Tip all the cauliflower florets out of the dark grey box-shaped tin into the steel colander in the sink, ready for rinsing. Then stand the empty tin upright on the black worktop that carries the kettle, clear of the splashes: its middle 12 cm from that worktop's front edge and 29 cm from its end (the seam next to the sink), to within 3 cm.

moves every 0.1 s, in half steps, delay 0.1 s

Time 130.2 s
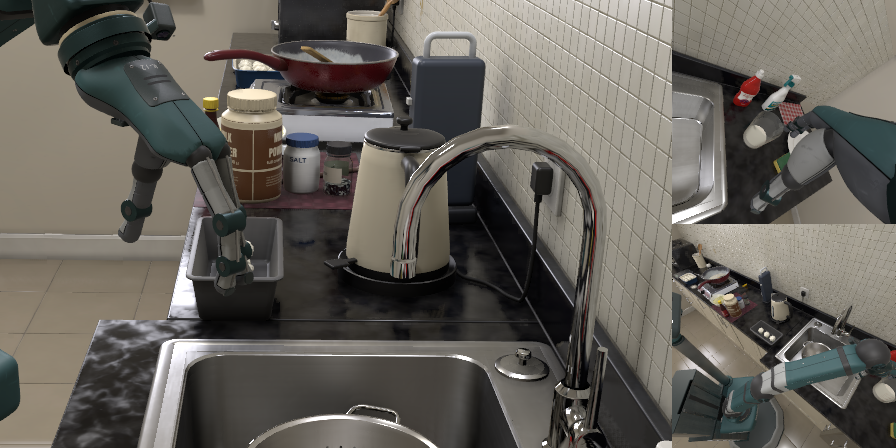C519 R471567420500600500575500433096t515488623i521606624m504606625e391562487

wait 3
Re495488504
hold
R500500500e489476510
Re487474511
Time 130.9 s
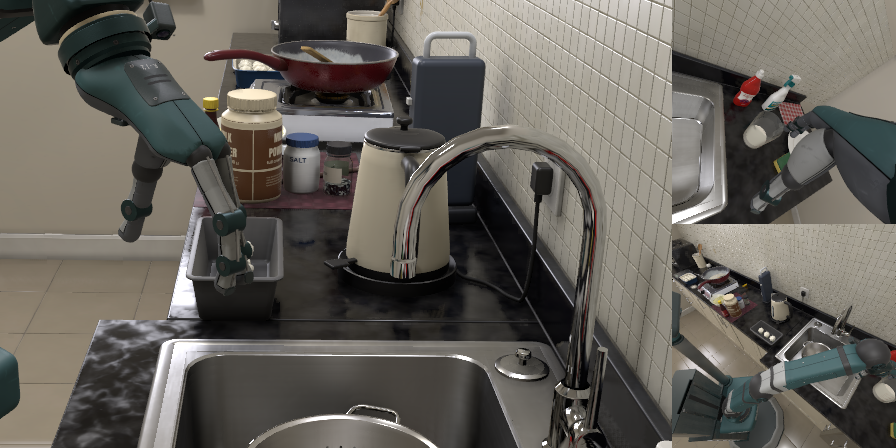C519 R471567420500600500575500433096t515488623i521606624m504606625e390560488

Re487468511
Re487470511
Re487466511
Re487464511
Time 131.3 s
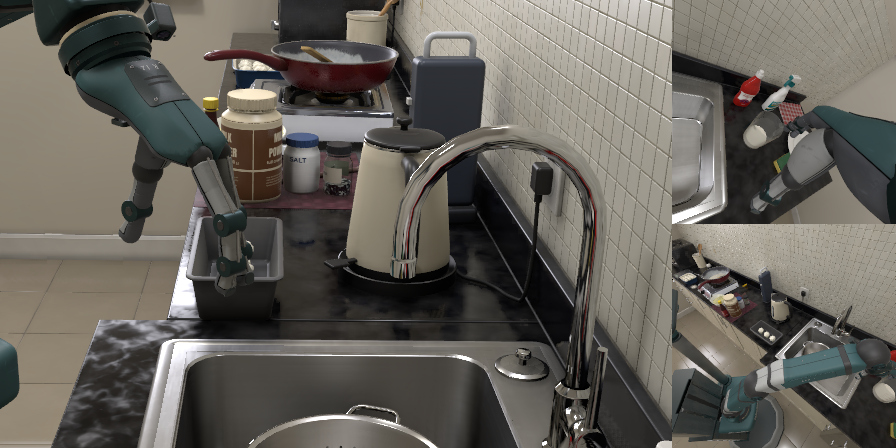C519 R471567420500600500575500433096t515488623i521606624m504606625e388553490

Re487462511
Re487460511
Re487458511
Re487456511
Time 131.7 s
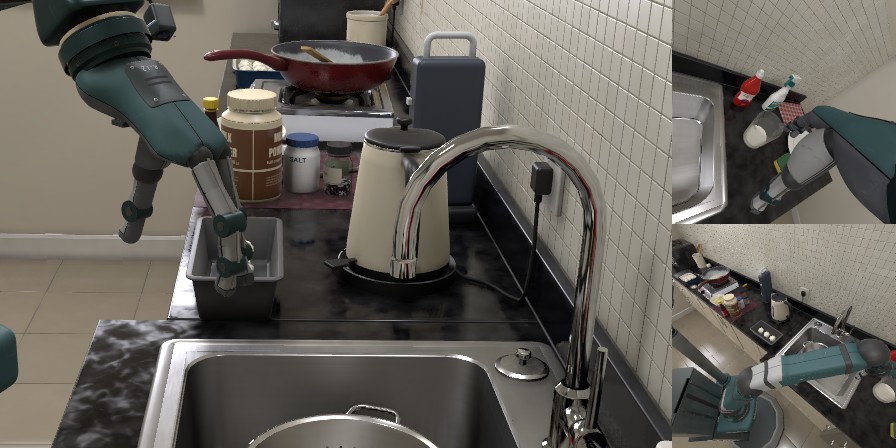C519 R471567420500600500575500433096t515488623i521606624m504606625e385545492

Re489456510
R500502500e491454510
Re491452510
Re492452507
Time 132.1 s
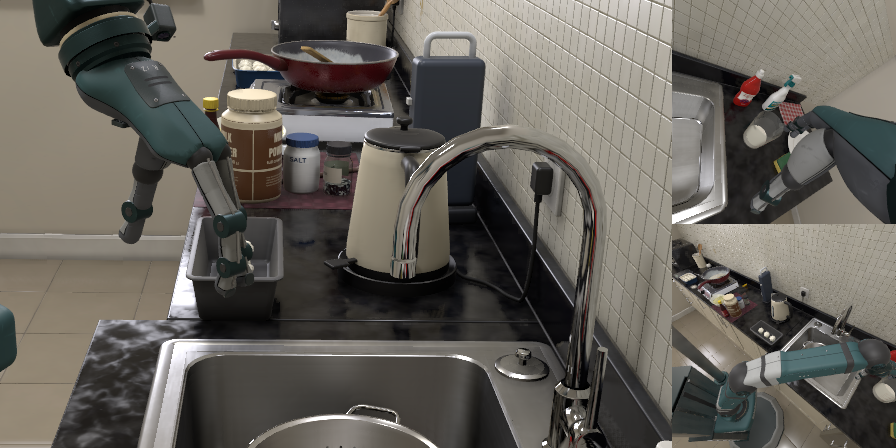C519 R471567420500600500575500433096t515488623i521606624m504606625e383536494

Re492452507
Re494452506
Re495452504
Re495454504
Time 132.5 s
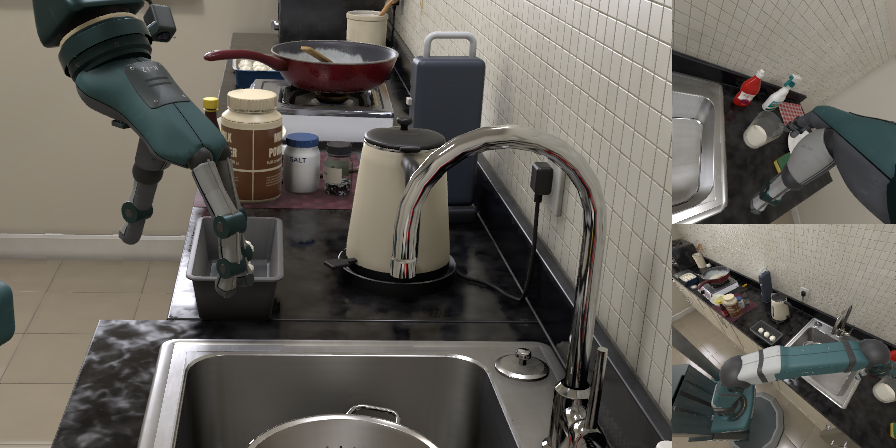C519 R471567420500600500575500433096t515488623i521606624m504606625e382526496

Re497454503
Re499454503
Re498454501
Re500456500
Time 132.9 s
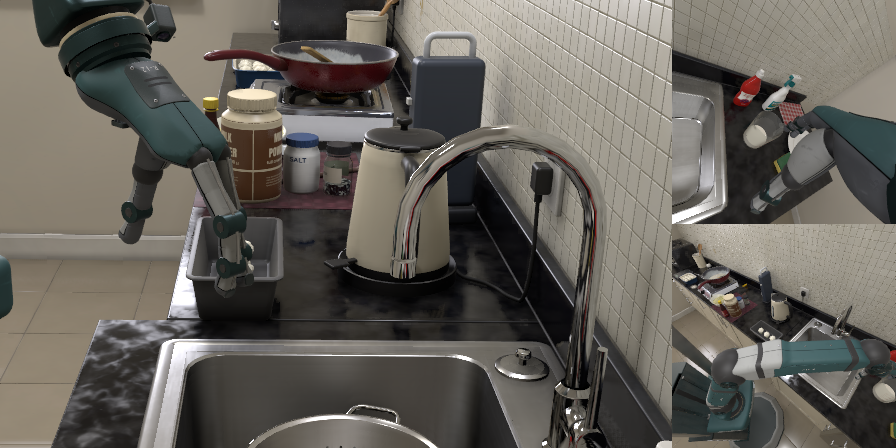C519 R471567420500600500575500433096t515488623i521606624m504606625e382516496

Re500456500
Re502456499
Re501456497
Re503458497
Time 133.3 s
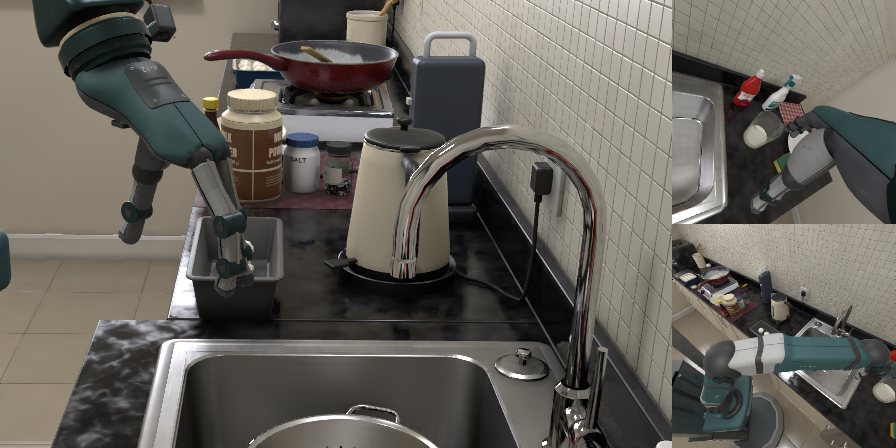C519 R471567420500600500575500433096t515488623i521606624m504606625e382507496

Re503458497
Re503458497
Re505458496
Re505458496
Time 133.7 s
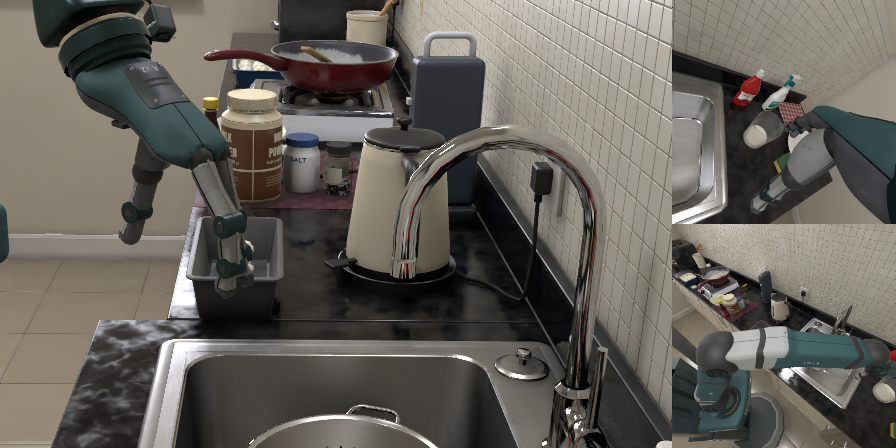C519 R471567420500600500575500433096t515488623i521606624m504606625e383499495

Re506460494
Re506462494
Re506462494
Re508462493
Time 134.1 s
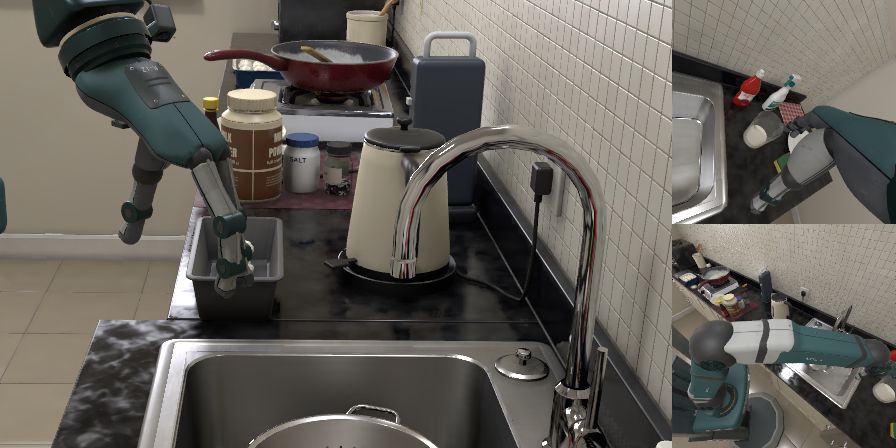C519 R471567420500600500575500433096t515488623i521606624m504606625e384491494

Re508462493
R500498500e508462493
Re510462492
Re509462490
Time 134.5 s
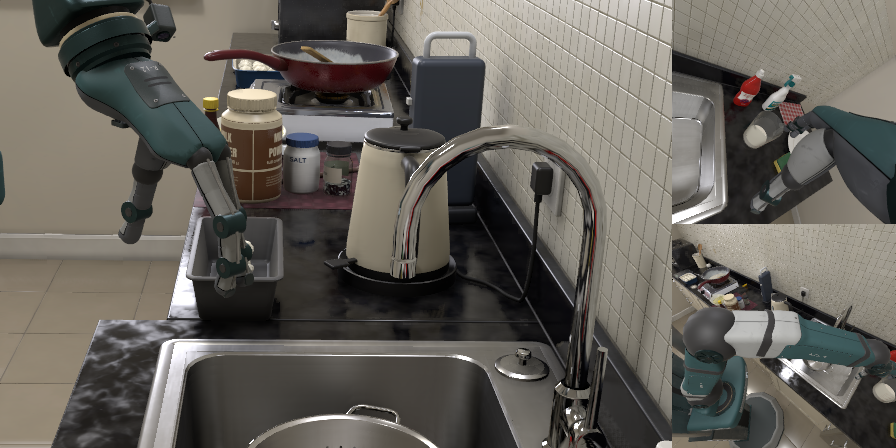C519 R471567420500600500575500433096t515488623i521606624m504606625e386483492

Re509466490
Re508470493
Re508476493
Re506478494
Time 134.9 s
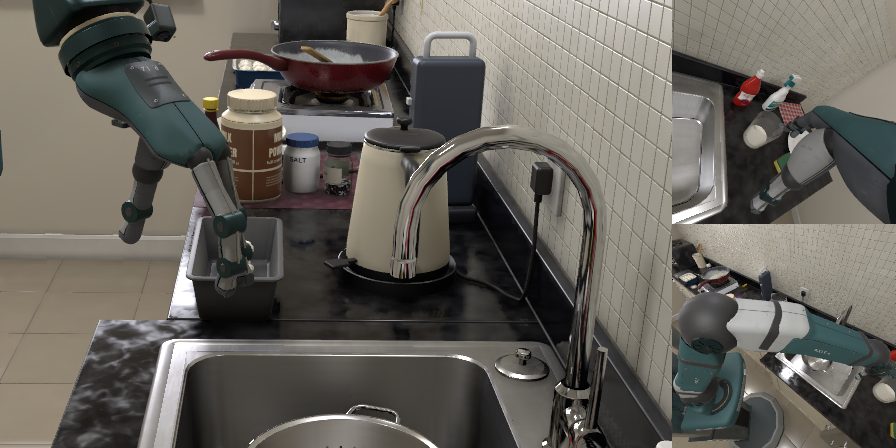C519 R471567420500600500575500433096t515488623i521606624m504606625e388477490

R498498501e506480494
Re506482494
Re504484494
Re505486496
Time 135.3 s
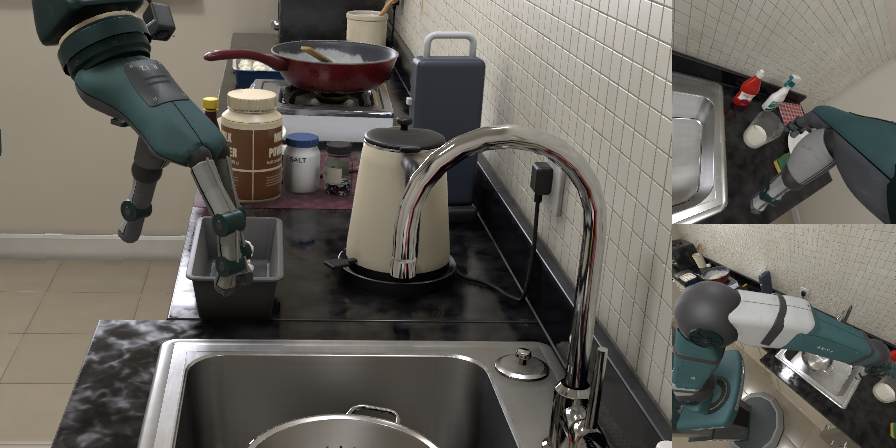C519 R471567420500600500575500433096t515488623i521606624m504606625e389473489

hold
R500498500e503490497
Re503492497
hold
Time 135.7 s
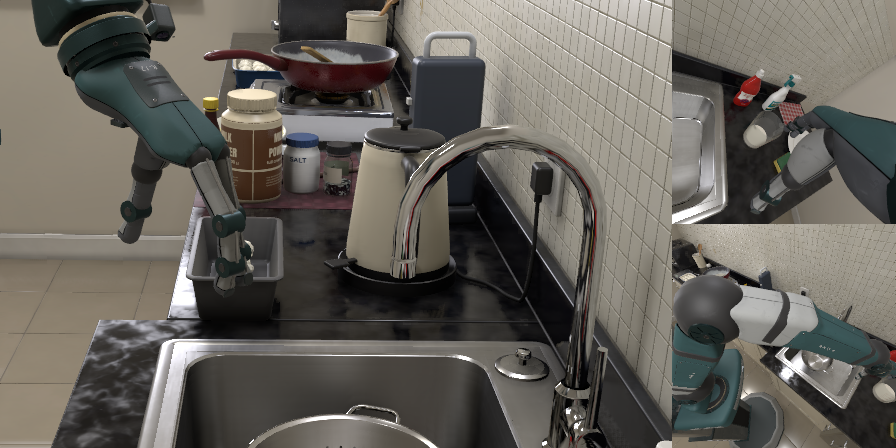C519 R471566420500600500575500433096t515488623i521606624m504606625e390471488

hold
hold
hold
R501504525500496500500t500501500
R500512553497492499500t500509503i500494502m500497501
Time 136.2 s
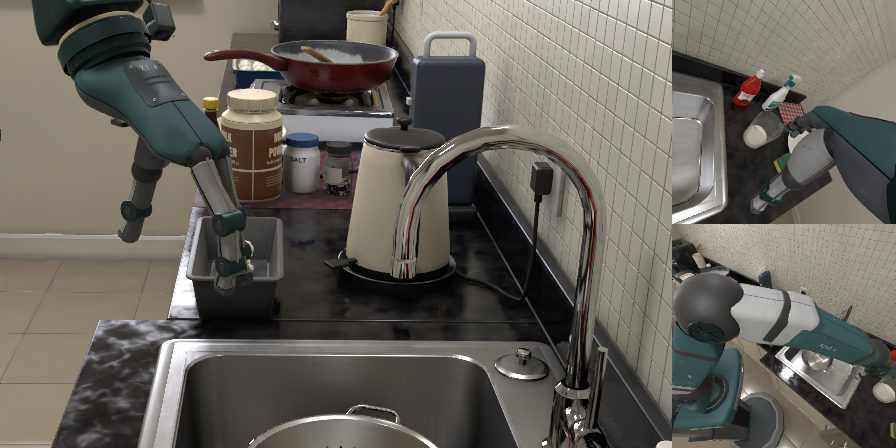C519 R471567420500600500575500434096t515488623i521606624m504606625e390471489

R501518578497486499500t500504501i500496501m500495500
R499522592497484499500t500507501i500495501m500490500
R502526604497482499500i500498500m500496500
R500528613497480497500t500504500i500495499m500496500
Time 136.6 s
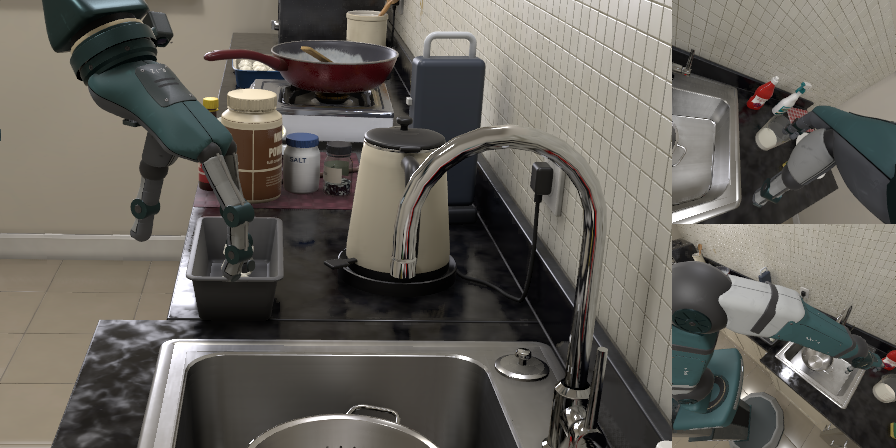C519 R471571437501600498581498441087t515496625i521597627m504599626e388467496

R502528616497478497500t500503500i500496499m500496500
R501528619497476497500t500503499i500496498m500490499
R501530619497476499500t500503500i500501499m500496500
R501530619497474497500t500509500i500498499m500495500
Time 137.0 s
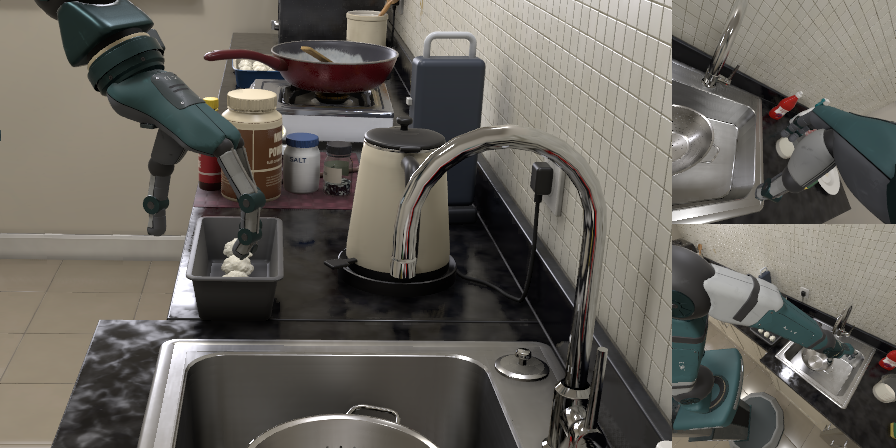C519 R471577460503600494589494455077t515500624i521591626m504592625e386464504

R501528619497474497500t500505500i500496500m500495500
R501528619497474497500t500509500i500490500
R499530620499474496500t500504500i500495500m500495500
R497532620499472496500t500509500i500495500m500495500
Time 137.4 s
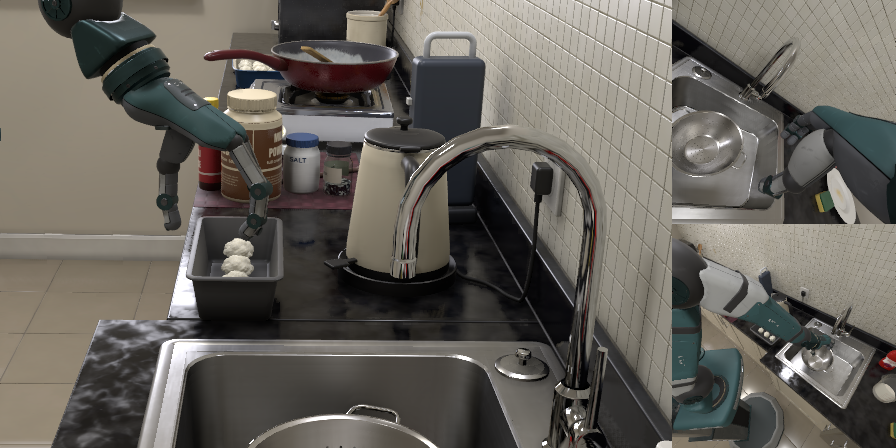C519 R470583483507599492596491472063t515508625i521585626m504587625e387463510

R495530621498470494500t500503500i500495500m500495500
R495530621498470494500t500503500m500495500
R493532622498470494500t500503500i500495500m500495500
R492532620498470494500i500496500m500495500
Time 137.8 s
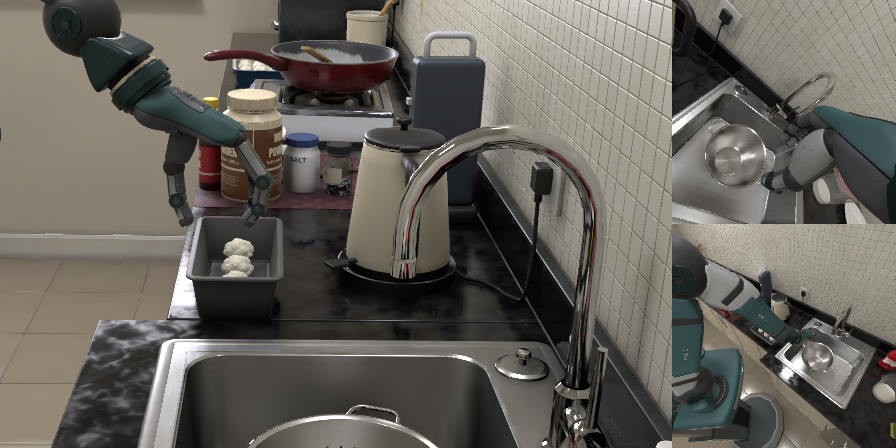C519 R469589506512599492599487492052t515513625i521580625m504581625e391464516

R491532620497470492500t500504500
R486532620499468492500t500509499i500494499m500497499
R484532621499468492500t500502500i500499500m500499500
R482532619500468489500t500499500
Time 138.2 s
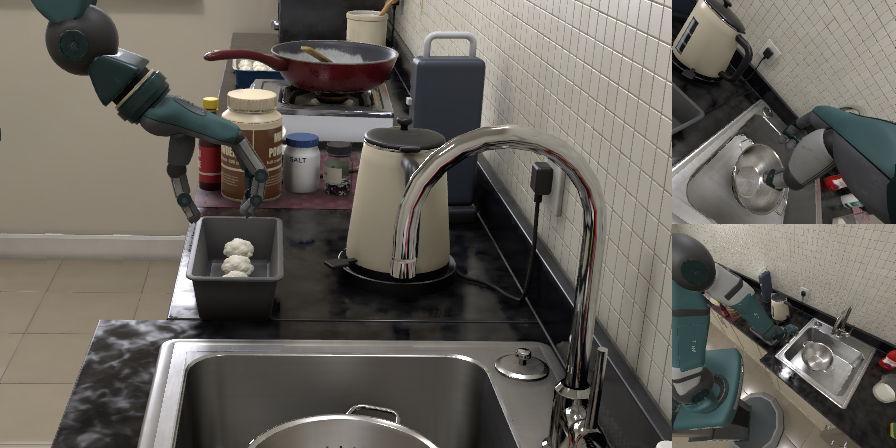C519 R466595529519598493597482514040t515520624i521574625m504576625e397467525

R479534618500468489500
R477534617500468489500
R472536617502468489500
R468536616502468487500
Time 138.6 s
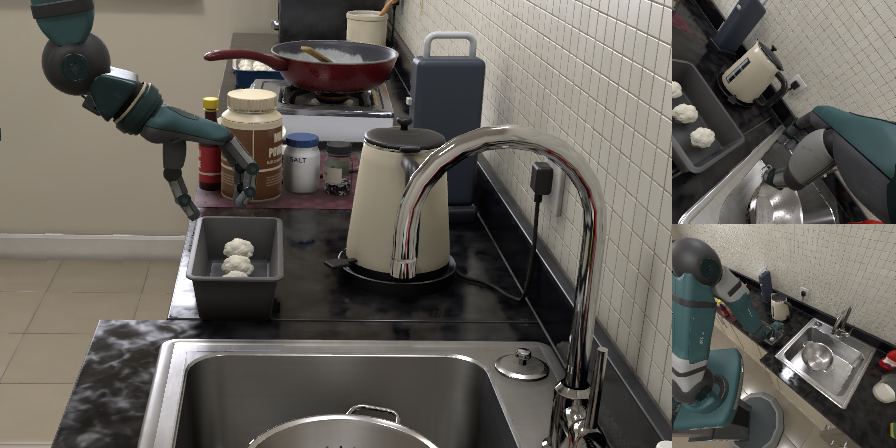C519 R462602552527596497590476536044t515517624i521576625m504576625e404473536

R463536614503468486500
R459536611505470483500
R458536600506472483500
R457532588505474485500
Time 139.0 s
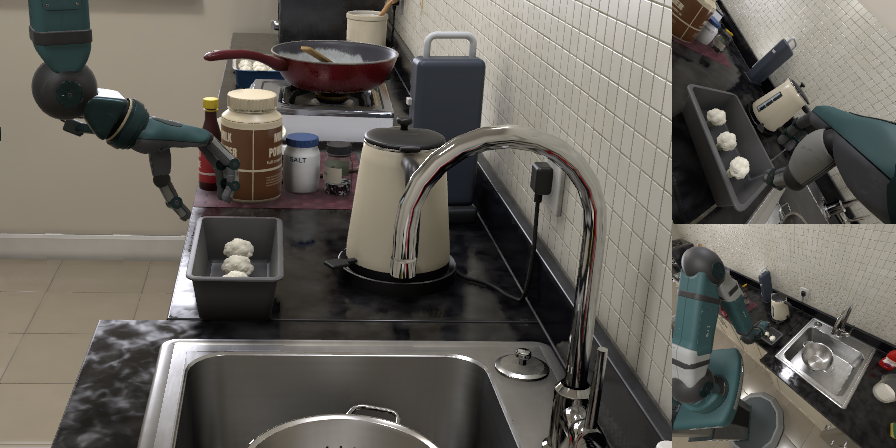C519 R455609573537593506577466553044t515517624i521576625m504576625e409483550

R461528574506478487500
R468522558505482490500
R481512535504490494500
hold
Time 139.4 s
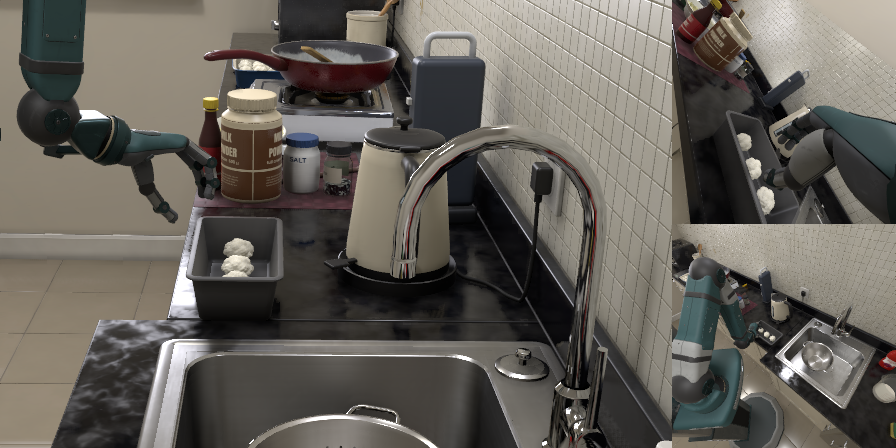C519 R448614587543589514566458563044t515517624i521576625m504576625e410490560

R497500503
hold
hold
hold
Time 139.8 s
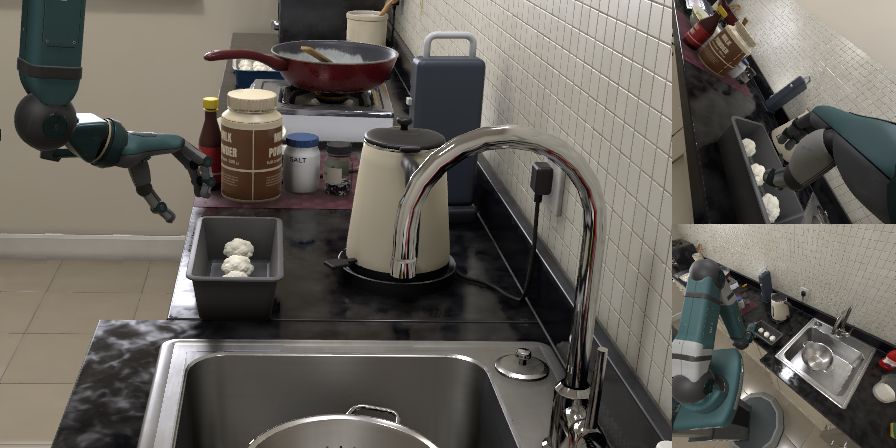C519 R447614588543589515566457562044t515517624i521576625m504576625e410490560

R497524499499498492500
R497548499498494484500
R504568501499494481500
R514572503500496483500
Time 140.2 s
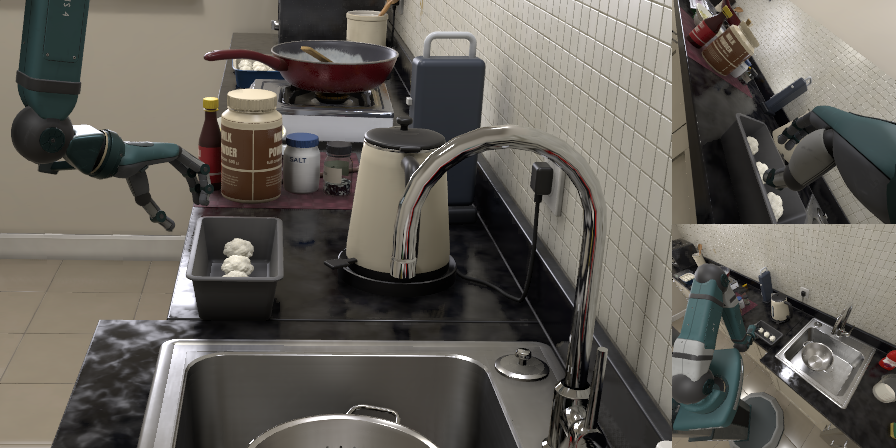C519 R447620588549586516561453564044t515517624i521576625m504576625e416502564

R516570503500498487500
R512562504499498492500
R501552502
R492542501
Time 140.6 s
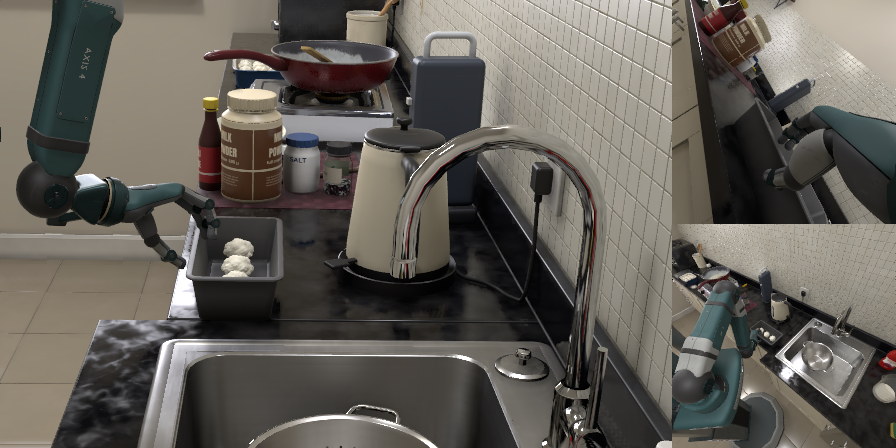C519 R450634589555582516556449565044t515517624i521576625m504576625e421519568

R491524499
Ri501498500
Ri501497500
Rt500505500i501499500m500495500
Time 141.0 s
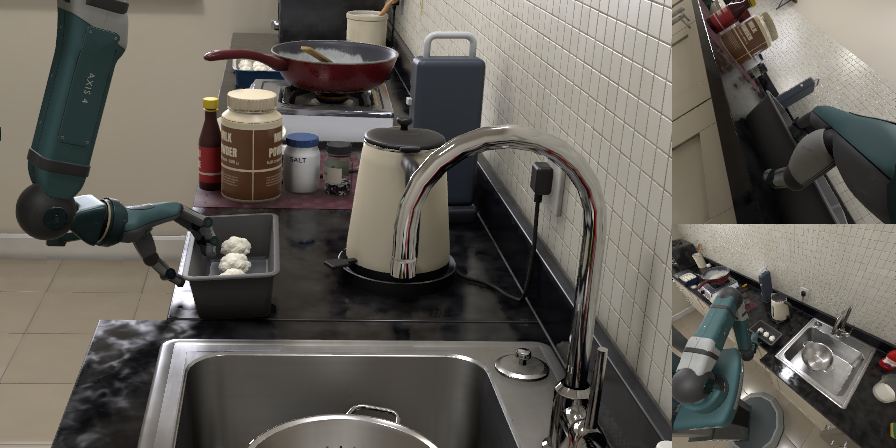C519 R449638589555582517556449565045t515517624i521579626m504576625e422522568

Ri501500500
Rt500505500m500495500
Rt500504500m500495500
Rt500504500i500499500m500495500
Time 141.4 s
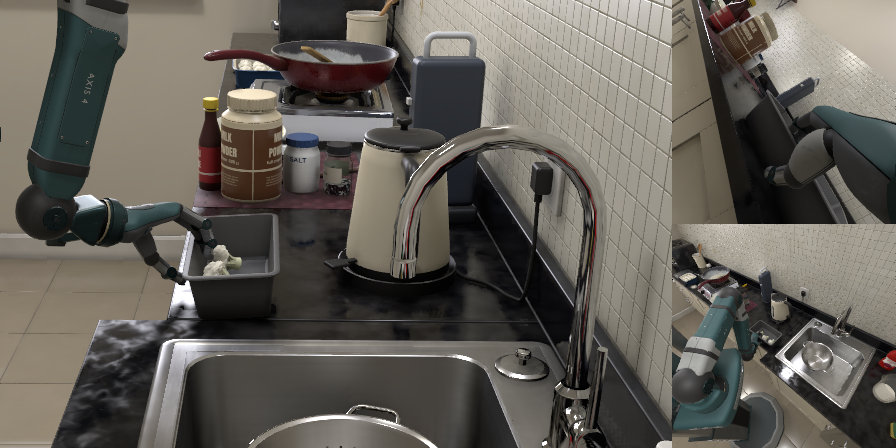C519 R449638588555582517556449565038t515522624i521580625m504571625e422522568

Rt500504500i500499500m500495500
Rt500504500i501500500m500495500
Rt500504500i501500500m500495500
Rt500504500m500495500
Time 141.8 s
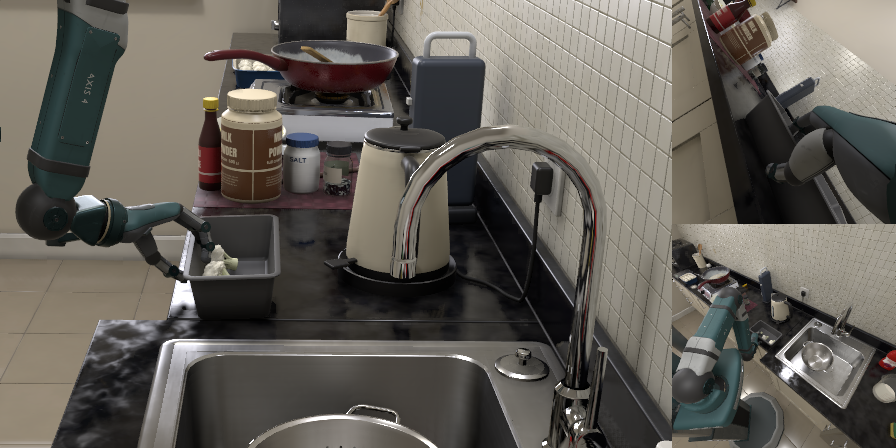C519 R449638588555582517556449565031t516527625i521582625m504564625e422522568

Rt500504500m500495500
Rt500504500i501500500m500495500
Rt499504500m500495500
Rt499504500m500500499
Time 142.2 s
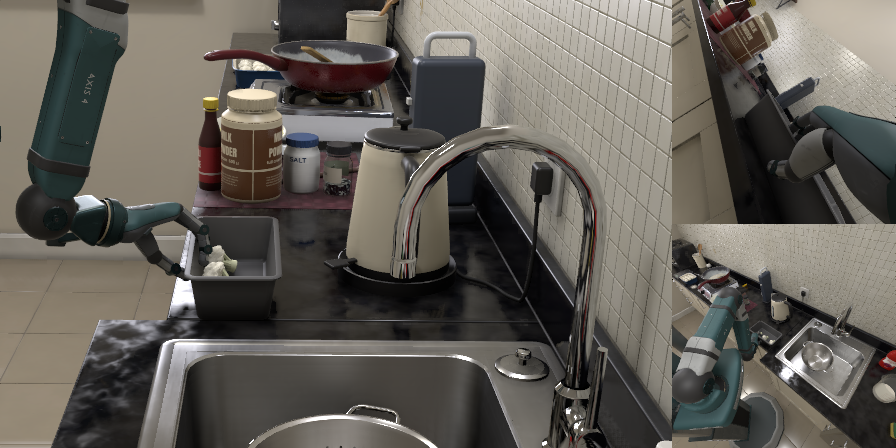C519 R449638589555582517556449565025t516531625i521583625m504559626e422522568

Rt500504500m500501499
Rt500504500
Rt500504500
Rt500504500
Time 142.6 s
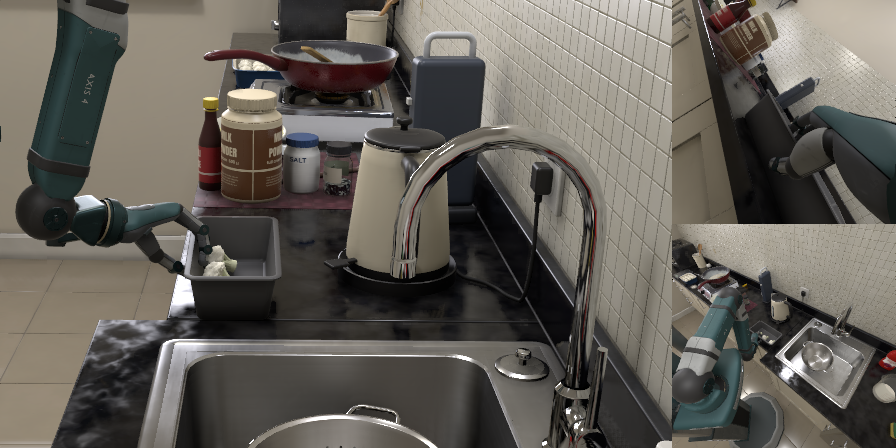C519 R449638588555582517556449565020t515537625i521583625m504560625e422522568

Rt500504500
Rt500504500
Rt500502500i500499500
Rt501508497i500493500m500497499
Rt502520490i500484498m500493497
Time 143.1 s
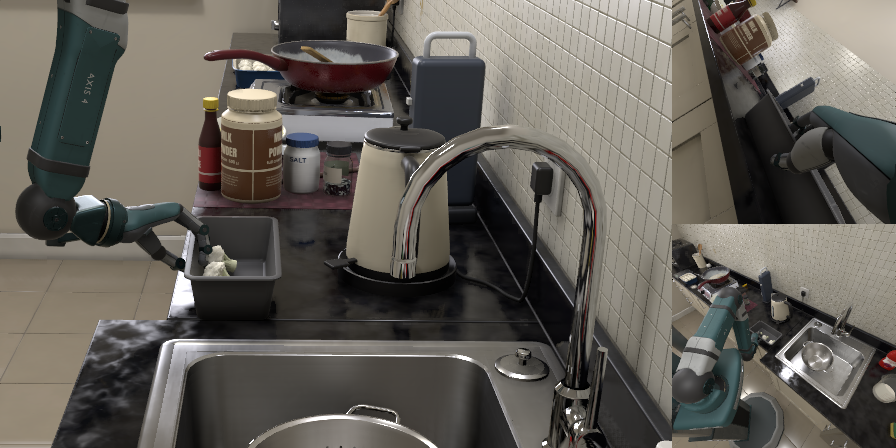C519 R449638588555582517556449565015t515541625i521583625m504560625e422522568

Rt504530483i500476496m500489495
Rt503526483i500478495m501489494
Rt501524486i500482496m501488494
Rt499521488i500487497m501486493
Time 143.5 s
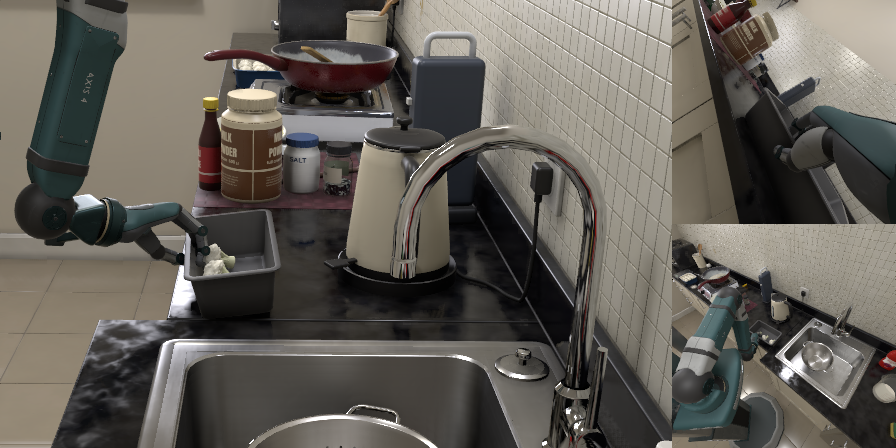C519 R449638588555582517556449565000t520553619i521570624m504557624e422522568

Rt498520488
Rt497521488i500486497m501485493
Rm501484492
R500498500
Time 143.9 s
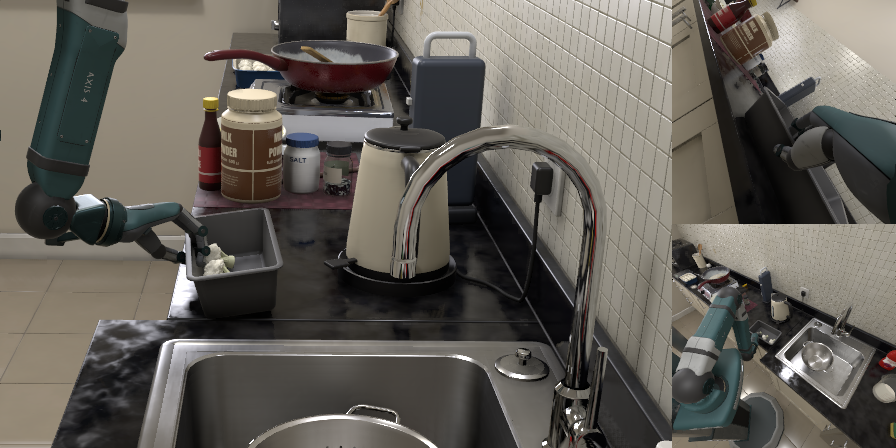C519 R449638588555582517556449565000t520554620i521570624m505557625e422522568

R498482501501500502500
R496460501503502508500
R499436496506506511500t496523486
R503424486505510515500
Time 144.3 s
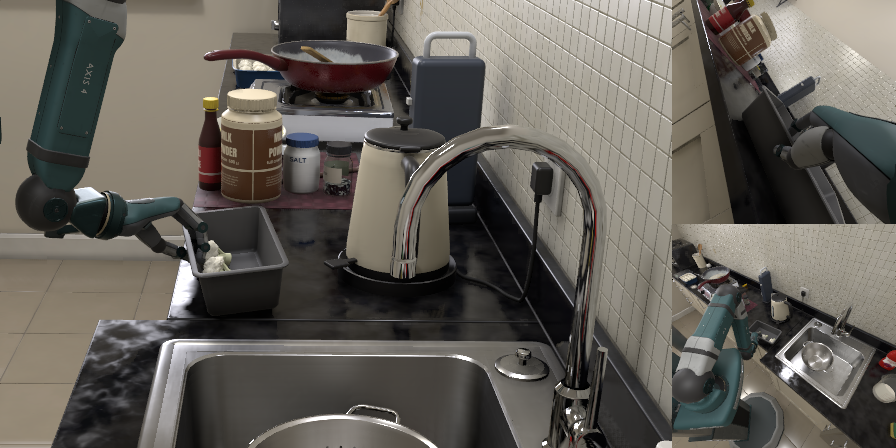C519 R449633589551584517559451564000t520553621i521568624m502556625e420513567

R518428462505518519500t496523486i500489497m503484490
R534440441504524522500
R545460424505530519500
R551476418506532517500t494522486m501483490
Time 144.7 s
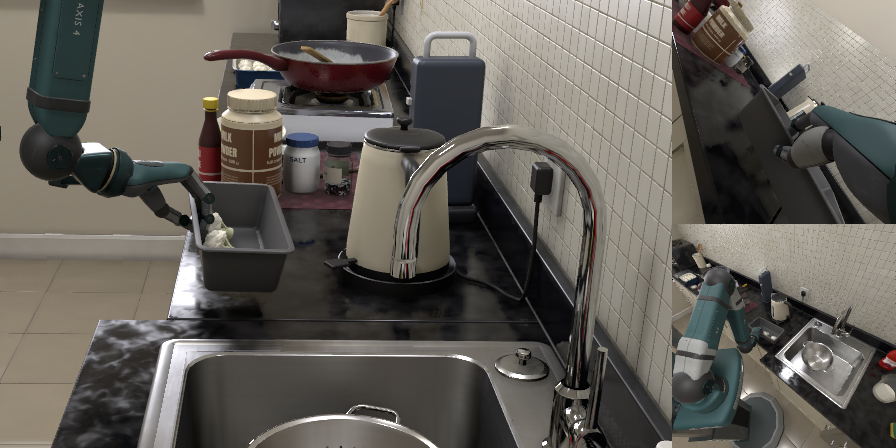C519 R453621580540591513574459554000t520553621i521568624m504557626e417495556

R551486418511534513500
R552488421515534507500
R550490427517534505500t490522486m496485491
R549492431518532502500
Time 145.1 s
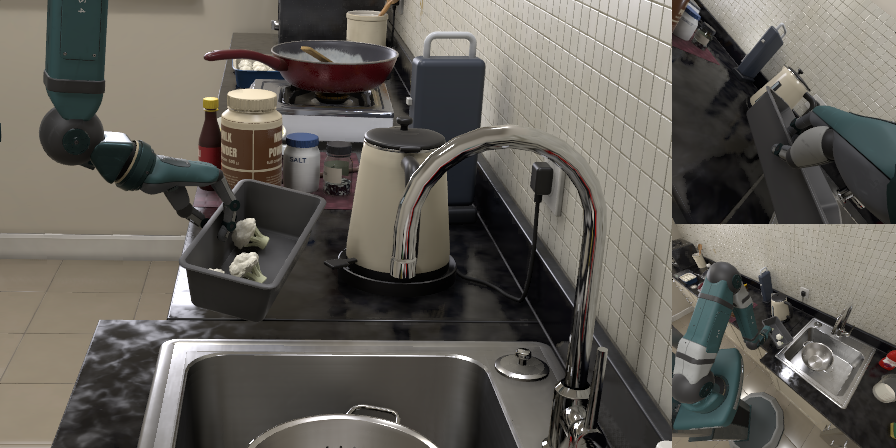C519 R463618565534593513588463531000t523553621i522568624m508554625e419491544

R546492439520530501500
R543494448519526499500t492522486m503486491
R538494458515522501500
R529496468513516500500t491521487m504484490
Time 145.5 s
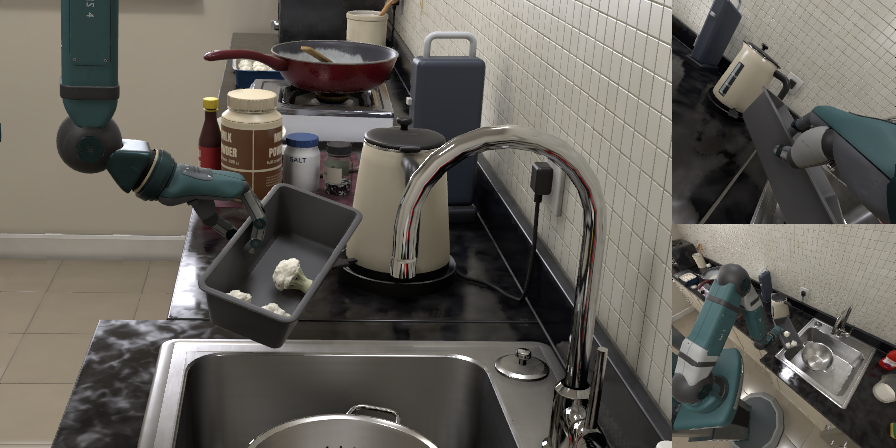C519 R472617555535592519593463508000t520553621i521568624m502555624e422492537

R518496479508510497500
hold
hold
Rt489521486
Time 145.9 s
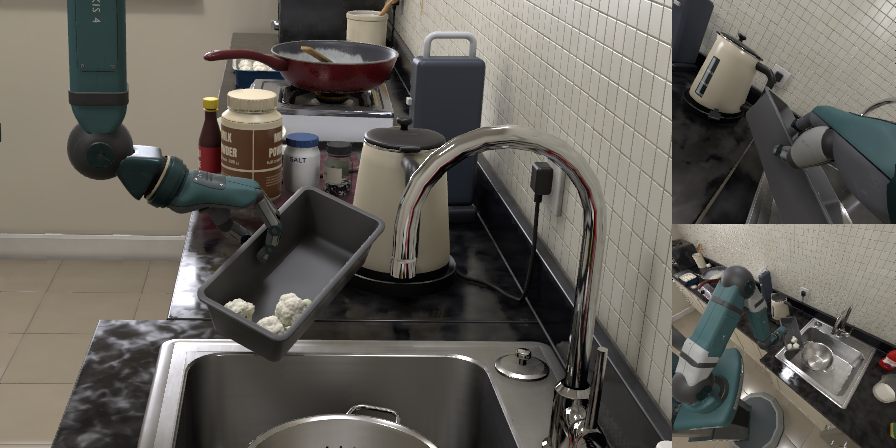C519 R475617552536591521593463500000t521553621i520568624m504554624e423493536

R499496496
hold
hold
R499496496t488521486
hold
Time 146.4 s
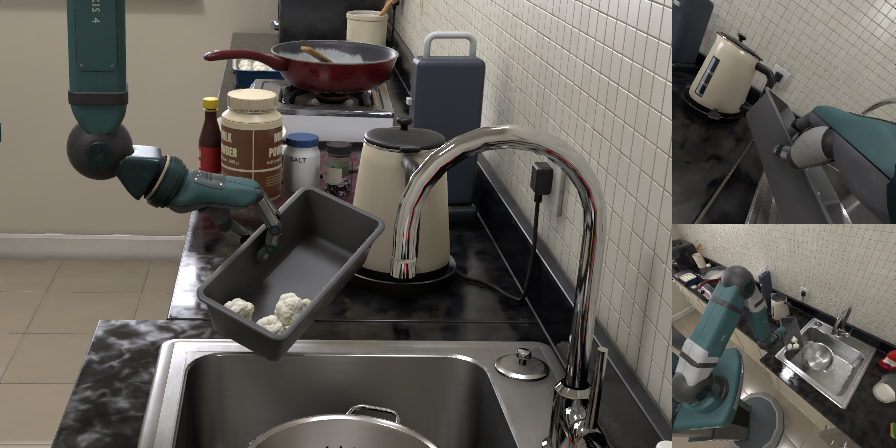C519 R475617552536591521593463500000t520553621i520568624m504554624e422493536

hold
R510496488504506499500
R522496479511514500500
R534494471518520502500
R539494467522524503500
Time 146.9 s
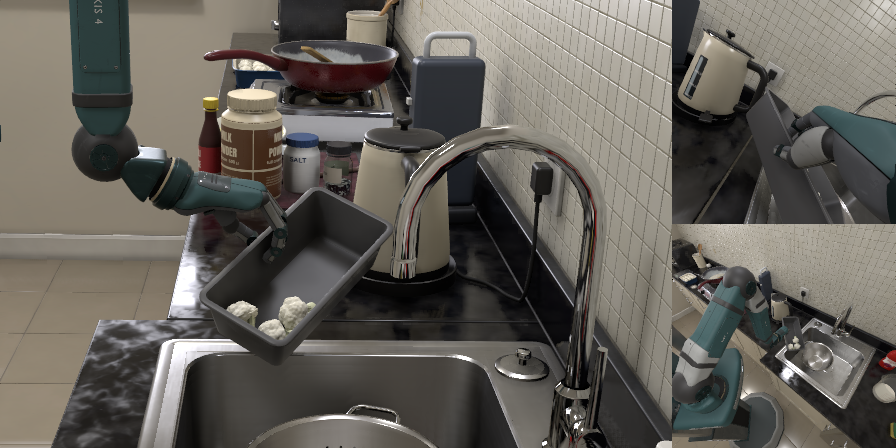C519 R479617549537590525593465490000t520553621i520568624m504554624e423493533

R545494460525526504500
R546496458527528503500
R548494457528528501500
R548494457528528501500
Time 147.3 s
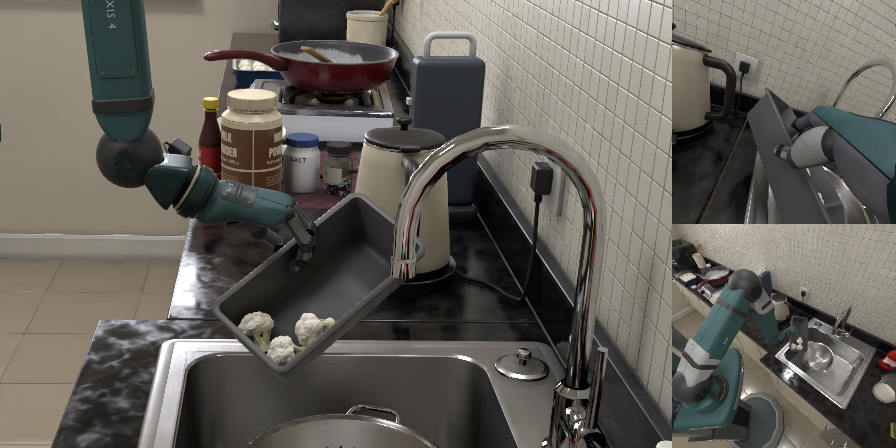C519 R489616542540585535590472467000t520553621i520568624m504554624e425495528

R546496456529528502500
R545496454528528501500
R543496455528528501500
R541496455530526500500
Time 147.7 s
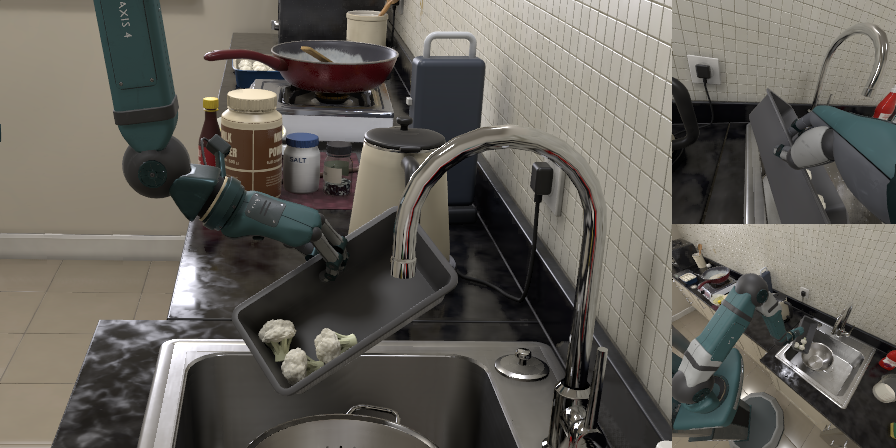C519 R499616535546577545582483445000t520553621i520568624m504554624e427497524

R539496454529526498500
R537496455528526496500
R534496454530526495500
R530498455530526495500
